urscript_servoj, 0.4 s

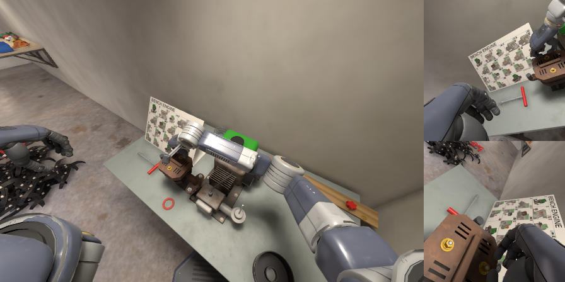R joints -9 63 -67 72 40 -67 15, 497 183 203, 11 -7 -99, 56 83 1, 7, tips 17 31 106, 18 63 108, 7 43 74, -10 40 66, -21 39 60. L joints 97 69 -32 110 91 -114 -7, 297 436 412, 0 -1 -100, -99 17 0, 35, tips 15 -22 124, 21 -72 126, 4 -72 125, -13 -73 121, -28 -74 110. Torso joints 601. Base. Head 5 47. Camera 112 9 722, 68 5 -73, 8 -100 0
servoj([-0.1493, 1.1042, -1.1608, 1.2614, 0.6935, -1.1757, 0.2612]) # right
rq_move(237) # right
set_thumb([0.017, 0.031, 0.106]) # right
set_index([0.018, 0.063, 0.108]) # right
set_middle([0.007, 0.043, 0.074]) # right
set_ring([-0.010, 0.040, 0.066]) # right
set_little([-0.021, 0.039, 0.060]) # right
servoj([1.6878, 1.2079, -0.5546, 1.9172, 1.5890, -1.9833, -0.1138]) # left
rq_move(161) # left
set_thumb([0.015, -0.022, 0.124]) # left
set_index([0.021, -0.072, 0.126]) # left
set_middle([0.004, -0.072, 0.125]) # left
set_ring([-0.013, -0.073, 0.121]) # left
set_little([-0.028, -0.074, 0.110]) # left
set_torso([0.601])
set_base([0.000, 0.000, 0.0000])
set_head([0.0803, 0.8206])

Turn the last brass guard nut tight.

servoj([-0.1574, 1.0782, -1.1740, 1.2471, 0.6635, -1.1577, 0.2755]) # right
set_thumb([0.017, 0.030, 0.106]) # right
set_index([0.017, 0.063, 0.108]) # right
set_middle([0.007, 0.043, 0.075]) # right
set_little([-0.021, 0.039, 0.059]) # right
set_thumb([0.015, -0.021, 0.125]) # left
set_little([-0.029, -0.074, 0.109]) # left
set_base([0.000, 0.000, 0.0002])
